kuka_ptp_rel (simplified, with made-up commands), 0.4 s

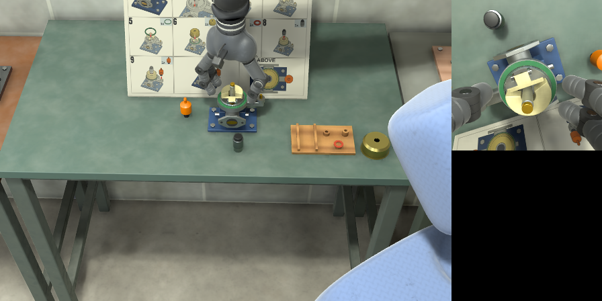R joints 120 9 -114 94 -70 27 125, 765 81 104, 1 -2 -100, 67 74 0, 72, tips 0 -48 177, 15 47 178, -15 47 178. Torso joints 559. Base. Camera -232 378 1070, 64 -18 -75, -28 -96 -1

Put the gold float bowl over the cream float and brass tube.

PTP_REL {A1 0.48, A2 0.04, A3 0.04, A4 -0.14, A5 -0.19, A6 0.55, A7 -0.23}
GRIP(73.0)
